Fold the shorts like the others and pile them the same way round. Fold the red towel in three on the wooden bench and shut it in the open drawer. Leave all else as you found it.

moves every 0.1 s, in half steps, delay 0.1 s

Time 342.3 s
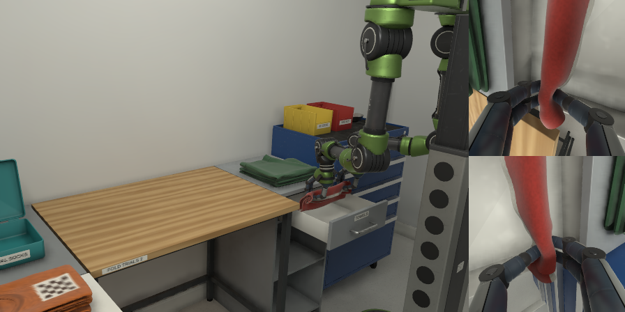C517 R633680717468586539445450567010t500485643i512511647m488511647e709607656 L591680683468586539555550433009t500515643i512489646m488489646e620607590

R502544496 L503544494496500498500
R504546495498498497500 L503546494496500498500
R505548493495498496500 L506548494495500496500
R505550493493500492500 L505550493494500494500
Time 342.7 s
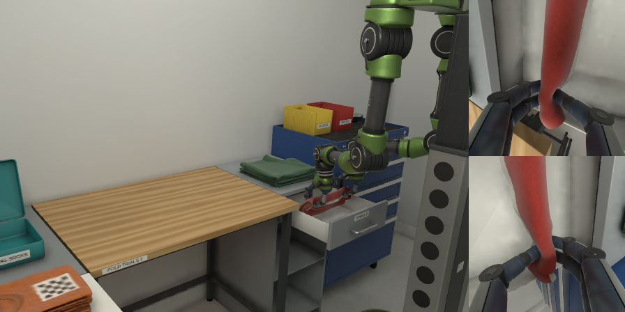C517 R634687717469588537444452567010t500485643i512511647m488511647e707607658 L592687682469588537556548432009t500515643i512489646m488489646e619607592

R507550492492500493500 L507550492492500493500
R508546491491500492500 L508546491491500492500
R511540487487500489500 L510540490486500487500
R513534486482500485500 L512534484482500485500
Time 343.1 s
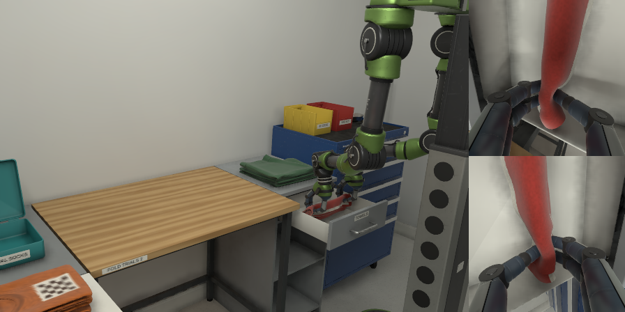C517 R635695715473591532442458570010t500484643i512511646m488511647e704607661 L593695681474591532558542430009t500515643i512489646m488489646e618607597

R513528483479500484500 L513528483481500483500
R515524482478498482500 L514524480478498482500
R515520482478498482500 L515520482478498482500
R513518483478500482500 L515518482478500482500
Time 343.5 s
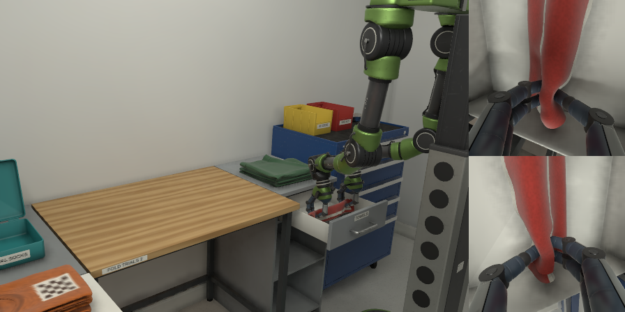C517 R637700713482596521438472574010t500484643i512511646m488510646e699607665 L595700678482596521561528426009t500516644i512490645m488490646e616606603

R513518486481500483500 L513516486481500483500
R511516487481500483500 L511516487481500483500
R511514487482500485500 L509512488482500485500
R508510491483500487500 L507510489483500487500
